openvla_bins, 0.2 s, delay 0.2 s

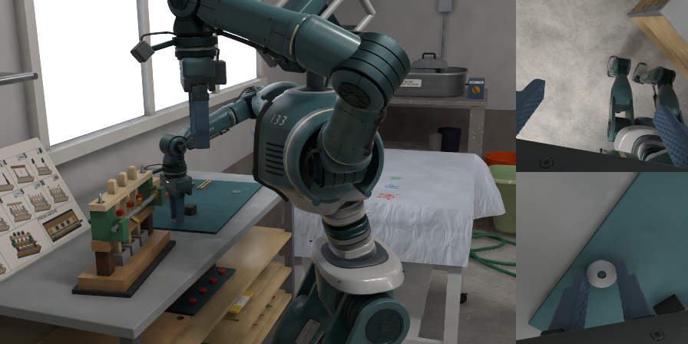R -231 126 1759, 2 96 27, -56 -21 80, 28. L -94 -62 980, 2 97 26, -17 -25 95, 110. Base. Camera 613, -2 -97 -26

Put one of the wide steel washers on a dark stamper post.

122 100 107 128 124 127 43 128 128 128 128 128 128 255 128 128 128
